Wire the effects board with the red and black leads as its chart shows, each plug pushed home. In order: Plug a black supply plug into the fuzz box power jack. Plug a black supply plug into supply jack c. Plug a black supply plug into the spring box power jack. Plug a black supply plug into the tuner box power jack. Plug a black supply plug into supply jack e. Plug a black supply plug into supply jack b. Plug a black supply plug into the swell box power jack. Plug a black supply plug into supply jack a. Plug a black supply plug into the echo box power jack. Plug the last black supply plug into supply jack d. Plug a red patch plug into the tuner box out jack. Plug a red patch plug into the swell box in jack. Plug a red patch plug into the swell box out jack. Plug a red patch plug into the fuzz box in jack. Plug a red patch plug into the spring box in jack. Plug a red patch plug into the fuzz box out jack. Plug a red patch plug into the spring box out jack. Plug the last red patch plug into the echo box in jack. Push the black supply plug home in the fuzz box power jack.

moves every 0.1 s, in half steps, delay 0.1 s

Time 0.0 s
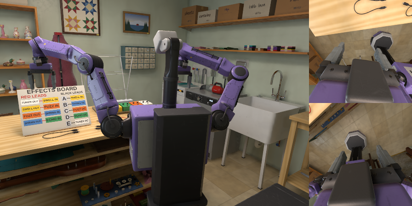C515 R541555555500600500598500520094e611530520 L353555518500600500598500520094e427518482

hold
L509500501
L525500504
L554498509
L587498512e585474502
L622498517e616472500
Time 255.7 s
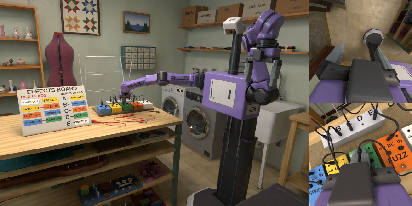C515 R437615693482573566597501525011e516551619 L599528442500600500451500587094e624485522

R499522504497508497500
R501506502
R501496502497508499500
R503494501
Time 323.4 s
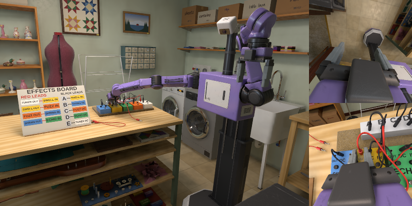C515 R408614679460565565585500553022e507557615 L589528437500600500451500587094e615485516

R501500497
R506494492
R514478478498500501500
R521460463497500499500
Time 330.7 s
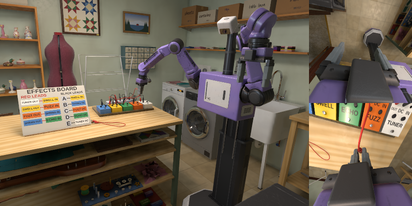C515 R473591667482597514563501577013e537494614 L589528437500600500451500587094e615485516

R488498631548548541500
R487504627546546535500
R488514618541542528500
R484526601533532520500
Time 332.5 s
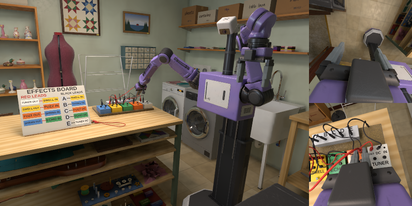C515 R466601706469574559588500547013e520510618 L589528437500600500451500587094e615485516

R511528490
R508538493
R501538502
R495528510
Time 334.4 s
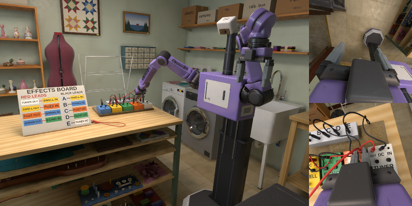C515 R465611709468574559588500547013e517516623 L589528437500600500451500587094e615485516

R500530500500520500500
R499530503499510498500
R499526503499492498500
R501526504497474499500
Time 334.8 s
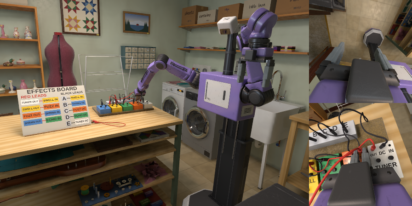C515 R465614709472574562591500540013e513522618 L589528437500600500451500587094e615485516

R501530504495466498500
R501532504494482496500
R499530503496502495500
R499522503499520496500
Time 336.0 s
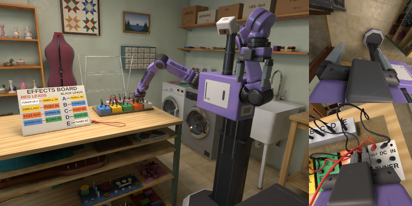C515 R465617709471575560590500543013e514521621 L589528438500600500451500587094e615485516

hold
R502492499502500499510
R501492497502500499509
hold
R499502498500500500500
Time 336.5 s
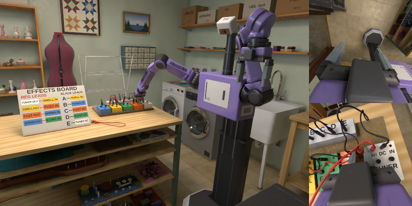C515 R465616709472574560590500543021e514521621 L589528438500600500451500587094e615485516

R499500496
R504492492
R508474480498500501500
R515454465496500499500
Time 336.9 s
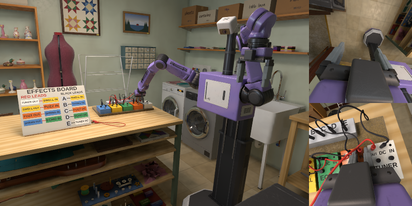C515 R465615708472574560590500543021e514521620 L589528438500600500451500587094e615485516

R518434449490502495500
R520416436482506491500e526458423
R510410425471514489500
R493412412461526486500
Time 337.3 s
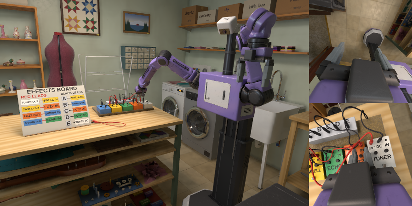C515 R468606701474578557591500542022e518513612 L589528437500600500451500587094e615485516

R472424402455538486503
R454434393453550487500
R444444386452556489500
R436448382451560492500
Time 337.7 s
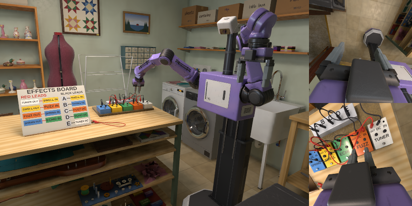C515 R465592685488591540597502524025e521512602 L589528437500600500451500587094e615485516

R433448381450560496503
R432444382450560502500
R429446381449560507500
R425450382449560511500e500500542
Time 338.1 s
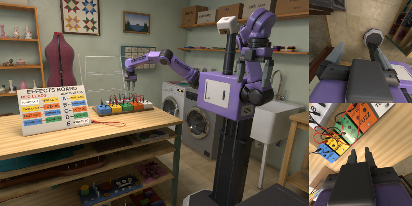C515 R454583665501599515599501489028e520512608 L589528437500600500451500587094e615485516

R424466385451560517500
R423492387454560520500
R422528392455560524503
R424566397457560528500
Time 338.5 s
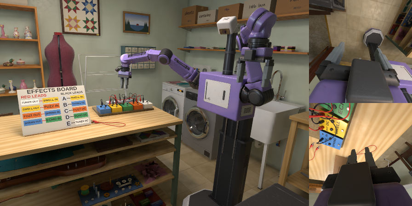C515 R442577645493599487589501455028e519512613 L589528437500600500451500587094e615485516

R426596403461562533500
R426614407464562536500e488524453
R424622410469562538500e485534450
R426624414472562541500e482542455
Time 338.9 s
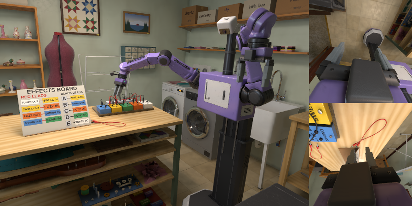C515 R429590627469591471568500427031e518514609 L589528438500600500451500587094e615485516

R430620421476558542500e481546464
R440610432482554540500e479550471
R453590449488546534500e483548474
R469568464493534523500e486544477
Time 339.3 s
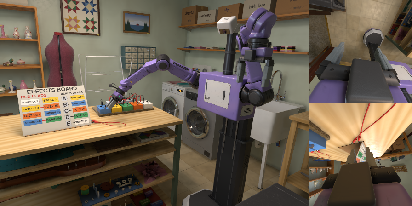C515 R417610613440575473541500409031e515522602 L589528437500600500451500587094e615485516

R482542479496522514500
hold
R497508497
R497502499499502503500
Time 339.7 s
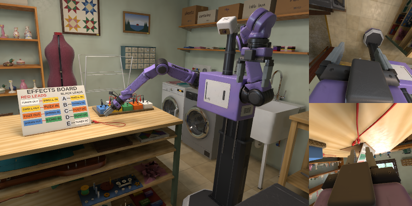C515 R413619608429568481526500403031e513528599 L589528437500600500451500587094e615485516

R500500500
R500500500
hold
hold
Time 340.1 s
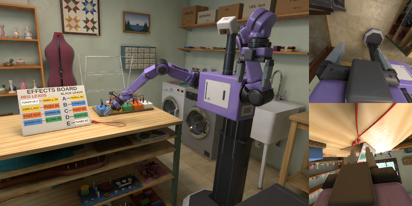C515 R413620608428567481525500403031e513528598 L589528437500600500451500587094e615485516

R493504498500502500497
R482508498500504500493
R465516495500508500500
R449524494500512500496
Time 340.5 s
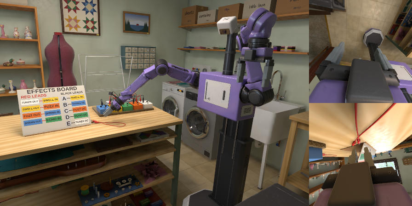C515 R411620607428567482524500403024e513529598 L589528437500600500451500587094e615485516

R442534492500514500500
R443538494500514500500
R456540494500512500500
R470536493500512500500
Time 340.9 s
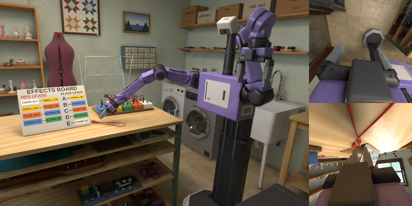C515 R403625606427567487517500401020e509539600 L589528437500600500451500587094e615485516

R487530488501512502500
R499520484501514502500
R510512480501516502500e508504468
R516506478500520500500e510496461
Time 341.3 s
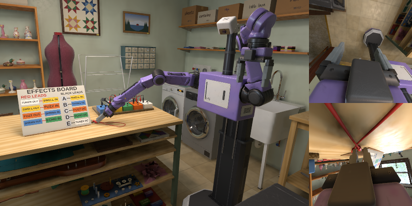C515 R399631604426567493510500401020e509546599 L589528437500600500451500587094e615485516

R518502479500520500500
R514500480500518500500
R512500485500514500500
R509500490500510500500
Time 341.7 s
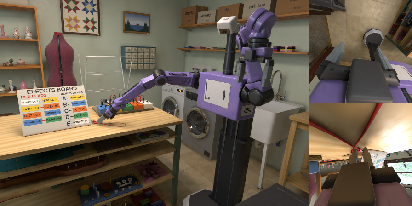C515 R402632601425567501499500400020e510545593 L589528437500600500451500587094e615485516

hold
hold
hold
hold
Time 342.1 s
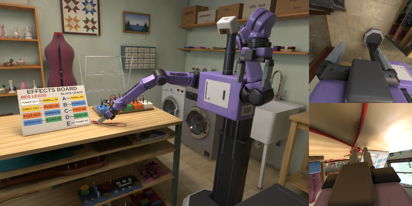C515 R403632600426567504495500400020e511545591 L589528437500600500451500587094e615485516

hold
R502496499
R500490500
R500482500500498500500
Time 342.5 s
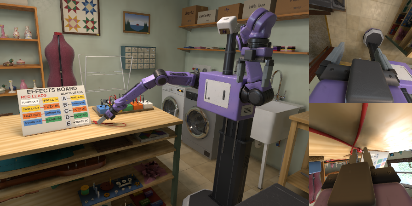C515 R403632600426567504494500400020e511545591 L589528437500600500451500587094e615485516

R499476503500496500500
R498474505500490500500
R496476508500486500500
R496482508500486500500
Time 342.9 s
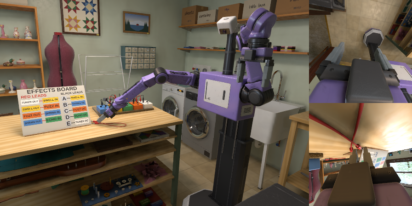C515 R403628600425567502497500400020e511542592 L589528437500600500451500587094e615485516

R496492508500488500500
R498496505500492500500
hold
hold
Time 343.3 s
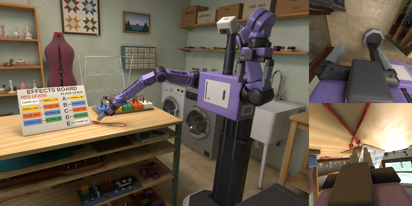C515 R402626601426567497504500400020e511540594 L589528437500600500451500587094e615485516

hold
hold
R497504499
R496508499500498500500
R494518500
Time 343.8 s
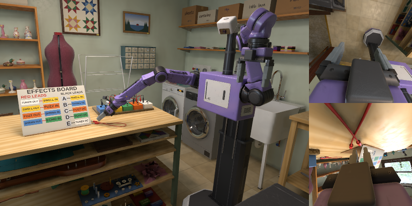C515 R402626601426567496505500400020e511540594 L589528437500600500451500587094e615485516

R490526501500496500500
R487530500500494500500
R487530500500494500500
R490524501
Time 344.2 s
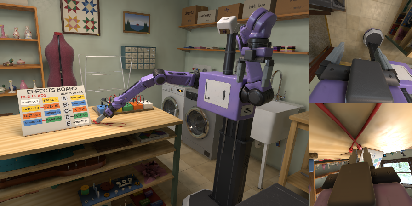C515 R400630601426567494508500400020e509545596 L589528437500600500451500587094e615485516

R494518502500498500500
R496508499
hold
hold
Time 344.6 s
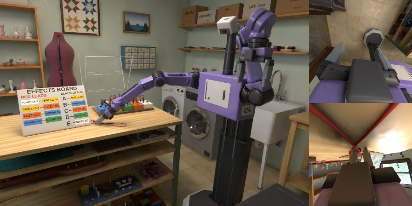C515 R399633601426567493509500400020e509549598 L589528437500600500451500587094e615485516

hold
R500502500500500500480
hold
hold
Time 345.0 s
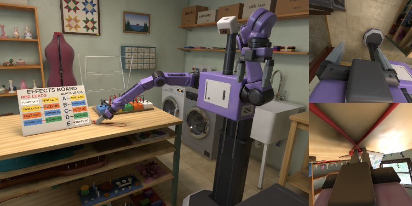C515 R399633601426567494509500400013e509549598 L589528437500600500451500587094e615485516

hold
hold
R504500501
R511494501
R523482500
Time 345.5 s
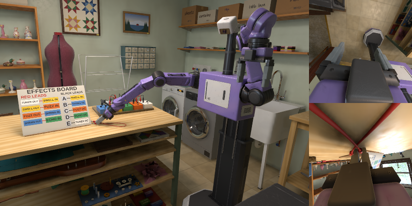C515 R399633601426567494509500400012e509549598 L589528437500600500451500587094e615485516

R534464501500498500500
R549440500501496497500e522420467
R561420498500492494500e531398474
R574402493502484487500e540374494
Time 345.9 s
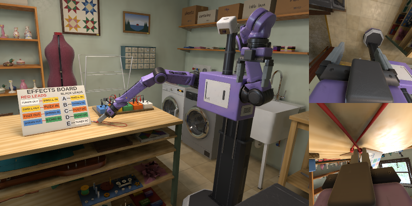C515 R404628601426567493510500400012e511540594 L589528437500600500451500587094e615485516

R586390485504474480500e551364508
R597382479505464473500e565368503
R606378476508458468500e575384489
R612374476511454464500e581402476
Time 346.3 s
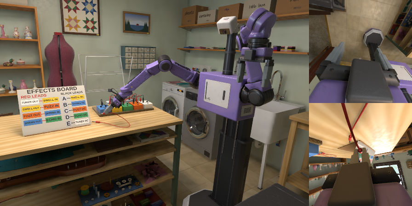C515 R417610599433573485523500403012e519519593 L589528437500600500451500587094e615485516

R615372477514454461500e583416471
R615370479517452462500e584428473
R614370482519452464500
R612370482522452467500
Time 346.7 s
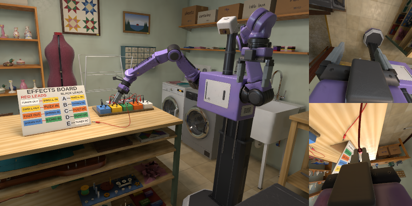C515 R436589595454585475548500412012e533503589 L589528437500600500451500587094e615485516

R610370483523454469500
R611368485526454470500
R609370485526454472500e573464496
R602378488527456474500e566472496
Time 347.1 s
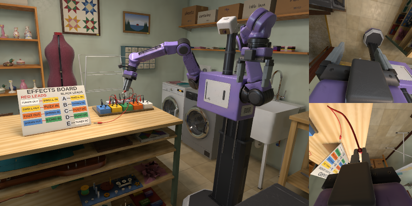C515 R452569592474594477568501426012e547493588 L589528437500600500451500587094e615485516

R589392488524462479500e556480497
R568418493520470485500e540484501
R546442497513480489500
R523468500508488493500
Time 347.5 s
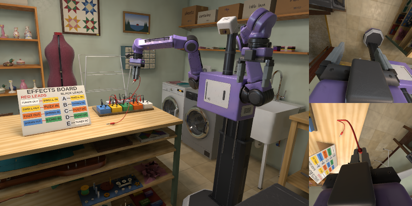C515 R471548590492599488585501447012e558489587 L589528437500600500451500587094e615485516

hold
hold
hold
hold
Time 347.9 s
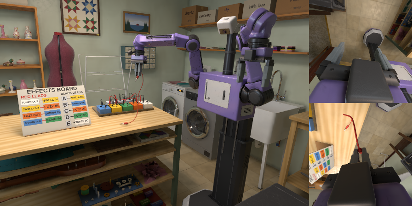C515 R473544590495599491587500452012e560488588 L589528437500600500451500587094e615485516

hold
hold
B508500500
B523500500
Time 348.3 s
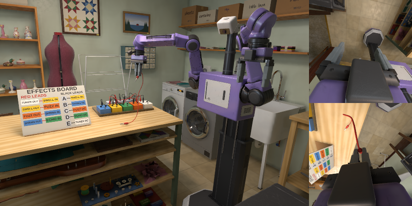C515 R473544590495599491587500452012e560488588 L589528437500600500451500587094e615485516

B539500500
B548500500
R486508490 B549500500
B541500499
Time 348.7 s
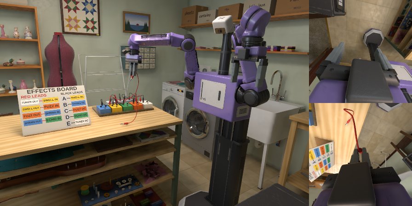C515 R462543584495599491587500452012e548488581 L578527431500600500451500587094e603485510

B527500499
hold
hold
hold
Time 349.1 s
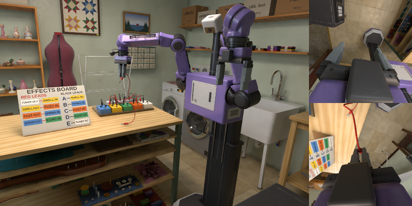C515 R449545577496600491587499451012e537489575 L565528424501600500451500587094e592485504

hold
hold
hold
hold
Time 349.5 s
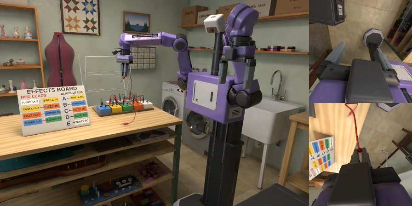C515 R451544578495599491587500451012e538488575 L567528425500600500451500587094e592485504

hold
hold
hold
hold
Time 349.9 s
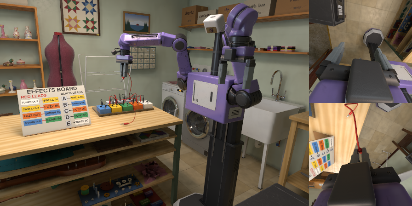C515 R451544578495599491587500451012e537488575 L567527425500600500451500587094e592485504

hold
hold
hold
R496506514502496499500
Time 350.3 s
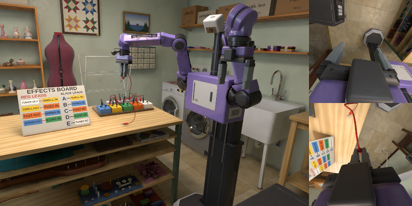C515 R451544577495599491587500451012e537488575 L566528425500600500451500587094e592485504

R488516527507490495500
R474534553514482493500
R463550576520474491500
R451566604528466488500
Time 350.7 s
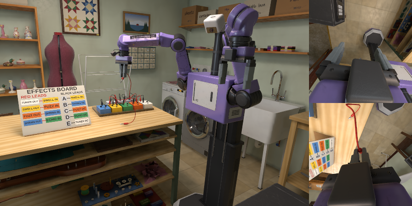C515 R449546581497600494590500456012e534489576 L567528425500600500451500587094e592485504

R443574623532460489500
R438580634537456491500
R435582637538454493500
R433582636539454495500
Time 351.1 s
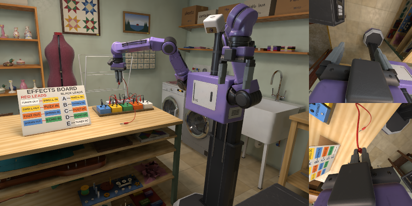C515 R440558600503599511597499476012e520494580 L566528425500600500451500587094e592485504

R431580636540454499500e429558508
R431580636540454501500
R429578637542452505500
R428578635541452507500
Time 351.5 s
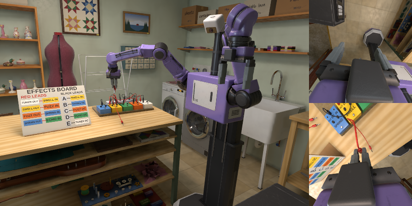C515 R428572623500594533600499503012e507504582 L566528425500600500451500587094e592485504

R428576633539452510500
R429576631538454512500
R429574624536458513500
R435568611530464513500
